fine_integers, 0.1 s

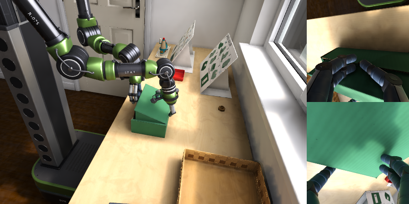R 573 -11 99, -16 47 -87, -65 61 45, 88, tips 0 -53 145, 12 53 147, -12 51 147. L 430 -10 97, 11 -37 -92, 16 92 -35, 7, tips 0 13 146, 12 -11 146, -12 -11 147. Base. Camera 650 -796 698, -14 79 -60, 98 21 5
57310,-1057,9854,-11088,27992,8029,8815,0,-5337,14545,1152,5299,14679,-1151,5077,14668,42969,-1037,9730,2081,29451,-5558,664,0,1266,14581,1152,-1110,14617,-1151,-1106,14706,0,0,0

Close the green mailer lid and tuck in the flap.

57057,-1000,9324,-11094,28080,7437,8480,0,-5237,14556,1151,4701,14797,-1152,5128,14664,43041,-1092,9915,2088,29409,-5562,569,0,1205,14582,1152,-1123,14613,-1151,-1012,14669,11,3,1
